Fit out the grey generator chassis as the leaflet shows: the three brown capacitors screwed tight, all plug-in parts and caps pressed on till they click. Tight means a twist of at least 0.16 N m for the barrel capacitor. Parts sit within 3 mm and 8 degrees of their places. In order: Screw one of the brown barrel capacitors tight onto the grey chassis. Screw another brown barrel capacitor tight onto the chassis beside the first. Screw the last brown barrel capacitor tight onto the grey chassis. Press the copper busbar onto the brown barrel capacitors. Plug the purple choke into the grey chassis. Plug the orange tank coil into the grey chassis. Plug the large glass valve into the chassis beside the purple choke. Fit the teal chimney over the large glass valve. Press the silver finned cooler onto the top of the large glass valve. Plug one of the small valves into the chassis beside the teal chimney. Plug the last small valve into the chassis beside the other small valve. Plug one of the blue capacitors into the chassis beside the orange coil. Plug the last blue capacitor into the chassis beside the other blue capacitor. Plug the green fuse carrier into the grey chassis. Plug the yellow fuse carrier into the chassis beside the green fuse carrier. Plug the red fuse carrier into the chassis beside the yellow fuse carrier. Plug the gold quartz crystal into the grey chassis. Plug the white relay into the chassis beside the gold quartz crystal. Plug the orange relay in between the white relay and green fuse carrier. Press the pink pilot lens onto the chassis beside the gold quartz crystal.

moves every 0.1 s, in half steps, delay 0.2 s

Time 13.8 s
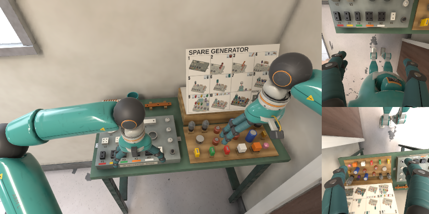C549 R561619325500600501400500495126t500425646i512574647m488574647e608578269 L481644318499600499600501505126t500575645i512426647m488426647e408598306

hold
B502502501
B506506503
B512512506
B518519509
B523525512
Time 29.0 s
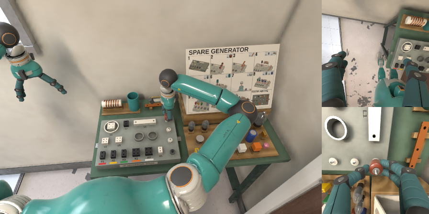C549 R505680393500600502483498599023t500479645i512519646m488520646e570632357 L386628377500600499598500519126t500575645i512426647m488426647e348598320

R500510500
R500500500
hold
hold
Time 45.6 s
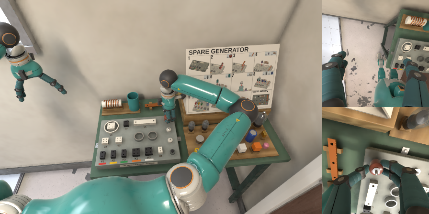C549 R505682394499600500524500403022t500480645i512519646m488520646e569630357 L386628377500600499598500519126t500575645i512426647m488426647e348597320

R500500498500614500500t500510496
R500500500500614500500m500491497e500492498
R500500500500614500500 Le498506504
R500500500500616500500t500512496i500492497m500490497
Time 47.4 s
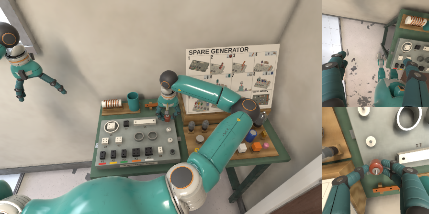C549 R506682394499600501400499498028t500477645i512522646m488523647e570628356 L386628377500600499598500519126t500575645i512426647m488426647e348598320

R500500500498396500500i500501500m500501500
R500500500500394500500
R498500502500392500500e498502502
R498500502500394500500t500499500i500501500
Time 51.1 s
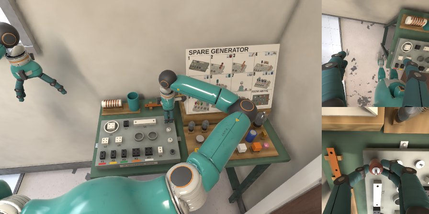C549 R505683394500600500507500400022t500480645i512520646m488519646e569631357 L386628378500600499598500519126t500575645i512426647m488426647e348598320

R502500498500572498500
R504500498500566498500
R502500498500542500500
R502500498500516500500t500517493i500488496
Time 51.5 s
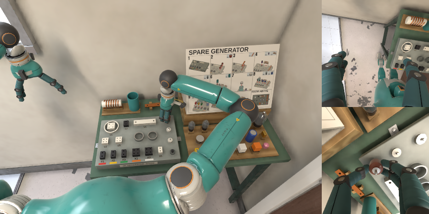C549 R505683394500600500449500414022t500480645i512520646m488519646e570629357 L386628378500600499598500519126t500575645i512426647m488426647e348598320

hold
hold
R502498498t500509497i500494498m500494498
Rt500501500i500499500m500499500
R502496498t500499500i500501500m500501500
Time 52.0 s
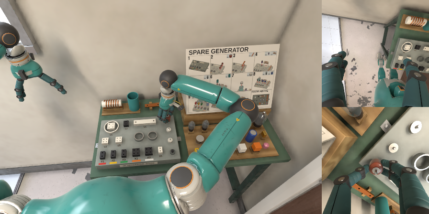C549 R505683394499600500439500421023t500479645i512520646m488520646e570629357 L386628378500600499598500519126t500575645i512426647m488426647e348598320

R502494498t500497500i500503500m500502500
R500480498t500497500i500504500m500503500
R500464498t500494500i500506500m500507500
R506450496500492500500i500505500
R518444492500478500500m500504500
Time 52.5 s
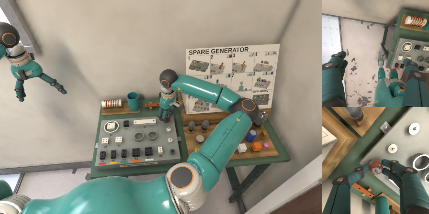C549 R506679393500600500438500421030t500476646i512523647m488523647e570628356 L386628377500600499598500519126t500575645i512426647m488426647e348598320

R542456480500452500500
R566476468500426500500i500501500
R576488462500414500500
R578492462500412500500
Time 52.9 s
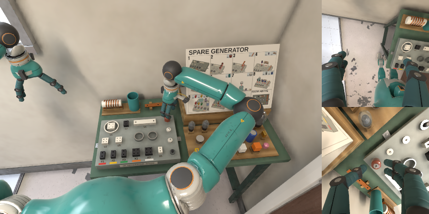C549 R512670390500600500461500408039t500471646i512527647m488528647e576624349 L386628378500600499598500519126t500575645i512426647m488426647e348598320

R576494464498412498500
R576494464498412498500
R576498464498410500500
R576504462500410500500
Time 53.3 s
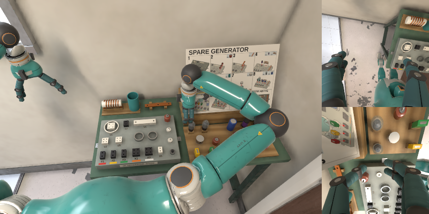C549 R529668382500600501526501403039t500471646i512528647m488528647e586620332 L386628377500600499598500519126t500575645i512426647m488426647e348598320

R576522464500414500500e522478410
R572538466498418498500
R564542470498426500500
R556540474500434500500
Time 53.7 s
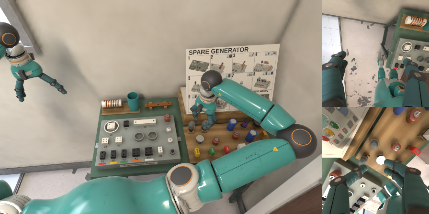C549 R546671374500600501579501439039t500471646i512528647m488528647e591615312 L386628377500600499598500519126t500575645i512426647m488426647e348598320

R546534478500446500500
R538528482500456498500
R528522486500466498500
R518514490500478500500
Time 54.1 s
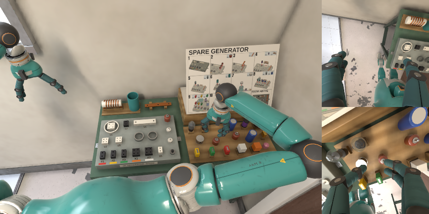C549 R556678369500600501597500477039t500471646i512528647m488528647e591612303 L386628377500600499598500519126t500575645i512426647m488426647e348598320

R510508496500488500500
hold
hold
hold
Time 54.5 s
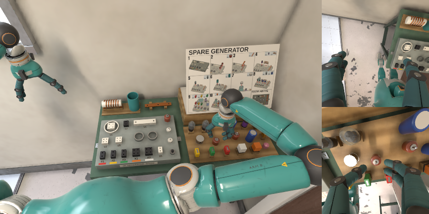C549 R561682367501600501600499496039t500471646i512528647m488528647e591611300 L386628377500600499598500519126t500575645i512426647m488426647e348598320

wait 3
R500518502
R500536502500502502500e504508508
R500542502
R500538502
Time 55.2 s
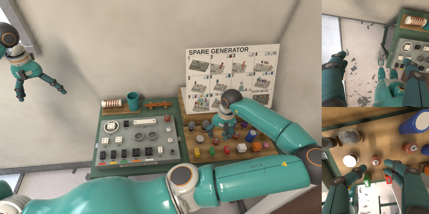C549 R561684367501600501600499495039t500471646i512528647m488528647e591612301 L386628377500600499598500519126t500575645i512426647m488426647e348598320

R500528500
R500518500
hold
hold
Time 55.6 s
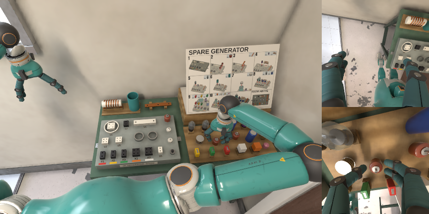C549 R561692367500600501600500495039t500471646i512528647m488528647e592613302 L386628377500600499598500519126t500575645i512426647m488426647e348598320

hold
Rt500506500i500495500m500494500
R500500500
Rt500506500i500495500m500494500
Rt500505500i500495500m500495500
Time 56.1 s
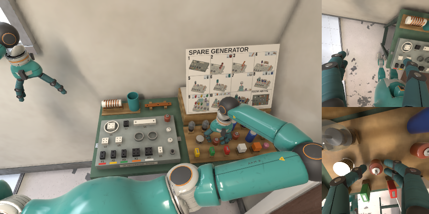C549 R561692367500600501600500495034t500474646i512526647m488525647e592613302 L386628377500600499598500519126t500575645i512426647m488426647e348598320

Rt500505499i500497499m500496499
Rt500515494i500489496m500489496
Rt500524489i500483494m500482493
Rt500521491i500485495m500483494
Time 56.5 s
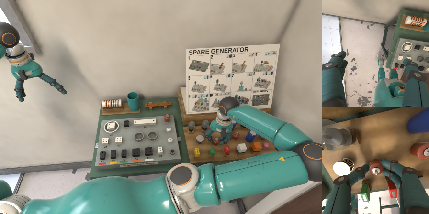C549 R561692367500600501600500495026t500478646i512521647m488521647e592612302 L386628377500600499598500519126t500575645i512426647m488426647e348598320

R500492500t500519492
R500476500500498500500
R490460502500488500500t500518493i500487496
R476452504500472500500t500517493m500484495
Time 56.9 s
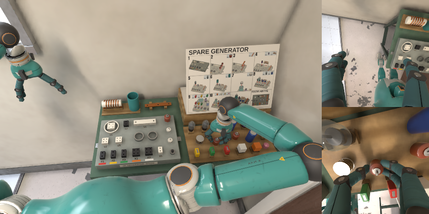C549 R561691367500600501600500495022t500481645i512519646m488520646e591612302 L386628377500600499598500519126t500575645i512426647m488426647e348598320

R458446508500450500500i500488496
R440442514500432500500m500485495
R430444514498420500500
R428448516498416500500t500516494
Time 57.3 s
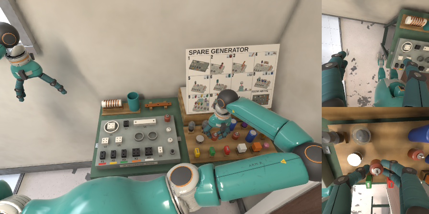C549 R556682368500600502599500516022t500481645i512520646m488520647e592613303 L386628377500600499598500519126t500575645i512426647m488426647e348598320

R428458516500416500500t500515494
R428470516500416500500i500489496
R426482514500414500500m500486495
R428496514498414500500
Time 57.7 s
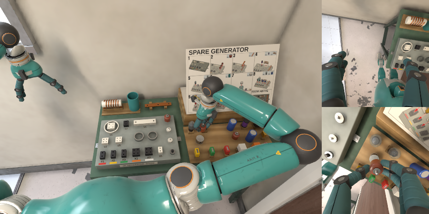C549 R538670372500600501565499576022t500481645i512519646m488520647e589616320 L386628377500600499598500519126t500575645i512426647m488426647e348598320

R428506514498414500500
R426512516500416500500e466512572
R428516514500418502500
R432516514500422502500
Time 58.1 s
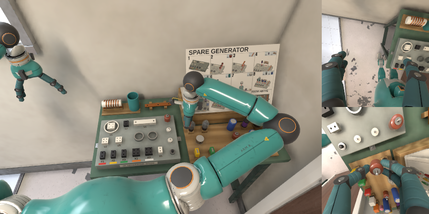C549 R524669375500600500513500599022t500481645i512519646m488521647e585619333 L386628377500600499598500519126t500575645i512426647m488426647e348598320

R444520512500436500500
R460524508500454500500
R476526504500472502500
R490524502500488502500
